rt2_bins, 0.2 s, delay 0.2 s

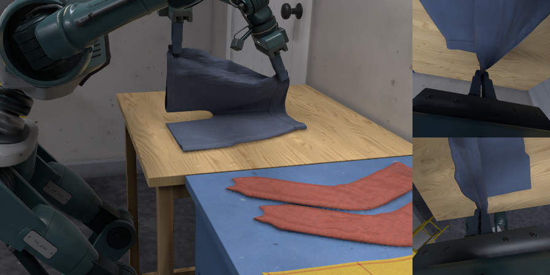R 323 -43 992, -1 10 -99, 9 -99 -10, 3. L 598 -1 912, 42 5 -90, -8 100 2, 5. Base. Camera 191 -1270 1212, 16 93 -34, 99 -16 2

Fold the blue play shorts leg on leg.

0 131 106 120 139 130 128 254 130 117 125 130 129 128 250 128 128 128
